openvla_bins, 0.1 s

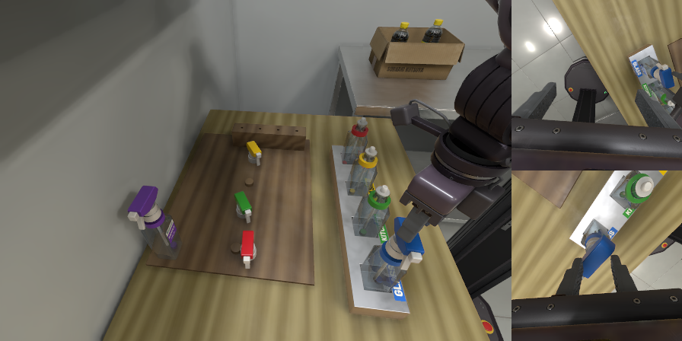R 239 80 379, 3 70 71, 82 -42 39, 38. L 366 84 157, 2 71 70, -74 -46 49, 110. Base. Camera 562, -2 -71 -70

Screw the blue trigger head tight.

128 128 128 126 99 99 88 128 128 128 128 128 128 255 128 128 128
